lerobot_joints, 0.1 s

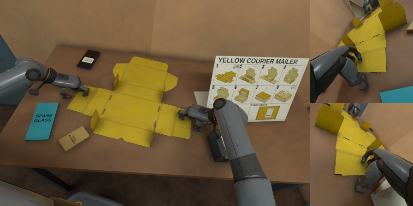R joints 19 59 -25 86 99 -59 -61, 560 -327 4, 5 10 -99, 44 89 11, 29, tips 17 15 108, 27 78 109, 6 44 75, -13 40 67. L joints 8 45 -23 108 66 -56 -32, 529 196 5, 7 -9 -99, -54 83 -11, 29, tips 17 -15 108, 27 -78 109, 6 -44 75, -13 -40 66. Torso joints 645. Base. Camera 128 -215 654, 60 8 -80, 27 -96 11
{"right_j1.pos": 19.1, "right_j2.pos": 58.9, "right_j3.pos": -24.9, "right_j4.pos": 86.0, "right_j5.pos": 98.9, "right_j6.pos": -58.6, "right_j7.pos": -61.5, "right_grip.pos": 31, "right_thumb_x.pos": 16.7, "right_thumb_y.pos": 14.9, "right_thumb_z.pos": 107.8, "right_index_x.pos": 26.8, "right_index_y.pos": 77.7, "right_index_z.pos": 109.1, "right_middle_x.pos": 5.6, "right_middle_y.pos": 43.9, "right_middle_z.pos": 75.0, "right_ring_x.pos": -13.1, "right_ring_y.pos": 40.3, "right_ring_z.pos": 67.3, "left_j1.pos": 8.3, "left_j2.pos": 45.0, "left_j3.pos": -22.5, "left_j4.pos": 107.8, "left_j5.pos": 65.6, "left_j6.pos": -55.9, "left_j7.pos": -31.7, "left_grip.pos": 31, "left_thumb_x.pos": 17.4, "left_thumb_y.pos": -14.8, "left_thumb_z.pos": 107.9, "left_index_x.pos": 26.8, "left_index_y.pos": -77.6, "left_index_z.pos": 109.1, "left_middle_x.pos": 5.6, "left_middle_y.pos": -43.8, "left_middle_z.pos": 74.9, "left_ring_x.pos": -13.1, "left_ring_y.pos": -40.2, "left_ring_z.pos": 66.4, "t1.pos": 645.2, "forward.pos": 0.0, "left.pos": 0.0, "turn_left.pos": 0.0}

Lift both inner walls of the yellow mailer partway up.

{"right_j1.pos": 19.1, "right_j2.pos": 58.6, "right_j3.pos": -25.3, "right_j4.pos": 86.4, "right_j5.pos": 98.4, "right_j6.pos": -58.2, "right_j7.pos": -60.9, "right_grip.pos": 30, "right_thumb_x.pos": 17.1, "right_thumb_y.pos": 14.8, "right_thumb_z.pos": 107.8, "right_index_x.pos": 26.5, "right_index_y.pos": 77.9, "right_index_z.pos": 109.2, "right_middle_x.pos": 5.6, "right_middle_y.pos": 43.8, "right_middle_z.pos": 74.2, "right_ring_x.pos": -13.1, "right_ring_y.pos": 40.4, "right_ring_z.pos": 66.5, "left_j1.pos": 8.5, "left_j2.pos": 44.6, "left_j3.pos": -23.0, "left_j4.pos": 107.8, "left_j5.pos": 64.9, "left_j6.pos": -55.7, "left_j7.pos": -31.4, "left_grip.pos": 31, "left_thumb_x.pos": 17.3, "left_thumb_y.pos": -14.8, "left_thumb_z.pos": 107.8, "left_index_x.pos": 26.5, "left_index_y.pos": -77.6, "left_index_z.pos": 109.0, "left_middle_x.pos": 5.6, "left_middle_y.pos": -43.7, "left_middle_z.pos": 74.1, "left_ring_x.pos": -13.1, "left_ring_y.pos": -40.2, "left_ring_z.pos": 66.3, "t1.pos": 645.2, "forward.pos": 0.0, "left.pos": 0.0, "turn_left.pos": 0.0}
